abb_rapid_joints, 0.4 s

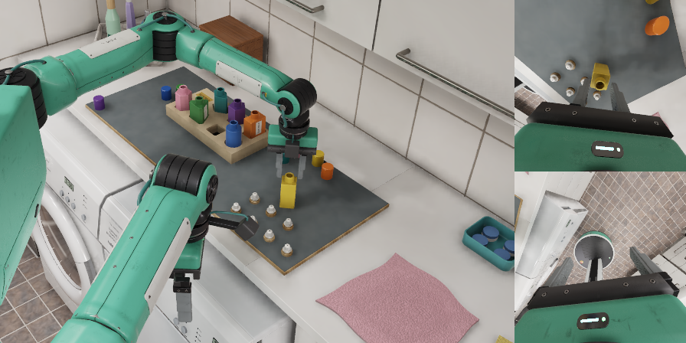R joints 112 45 -89 117 -69 97 -106, 471 -173 305, 0 0 -100, 0 -100 0, 110. L joints 91 52 -95 88 -90 85 -57, 646 356 112, 0 1 -100, 100 -5 0, 39. Torso joints 691. Base. Camera 572 -866 1101, 0 78 -63, 100 3 3
T_ROB_R: MoveAbsJ [111.7,45.1,-88.9,117.4,-68.8,97.3,-106.2], vmax, fine, tool0;
T_ROB_R: g_MoveTo 110.0;
T_ROB_L: MoveAbsJ [90.7,52.3,-95.1,88.1,-89.8,85.5,-57.0], vmax, fine, tool0;
T_ROB_L: g_MoveTo 39.0;
Set_torso [691.1];
Set_base [0.0,0.0,0.0];

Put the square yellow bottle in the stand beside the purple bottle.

T_ROB_L: MoveAbsJ [89.7,52.1,-95.3,88.0,-90.4,84.4,-57.1], vmax, fine, tool0;
